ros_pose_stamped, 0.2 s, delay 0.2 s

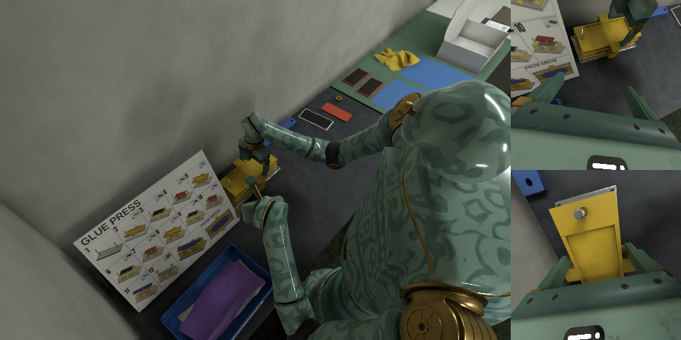R 475 -316 70, 1 0 -100, -86 51 -1, 101. L 414 -87 181, 28 -55 -78, -89 -46 1, 110. Base. Camera 315 383 992, 13 -59 -80, -98 -21 0
right_pose: {position: {x: 0.4749, y: -0.3158, z: 0.0703}, orientation: {x: -0.494, y: 0.870, z: -0.002, w: 0.004}}
right_gripper: {position: 0.1014}
left_pose: {position: {x: 0.4143, y: -0.0874, z: 0.1814}, orientation: {x: 0.809, y: -0.488, z: 0.278, w: 0.175}}
left_gripper: {position: 0.1100}
base: {forward: 0.0000, left: 0.0000, turn_left: 0.000}

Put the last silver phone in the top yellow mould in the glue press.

right_pose: {position: {x: 0.4750, y: -0.3148, z: 0.0889}, orientation: {x: -0.494, y: 0.870, z: -0.002, w: 0.004}}
left_pose: {position: {x: 0.4141, y: -0.0876, z: 0.1816}, orientation: {x: 0.809, y: -0.488, z: 0.279, w: 0.175}}
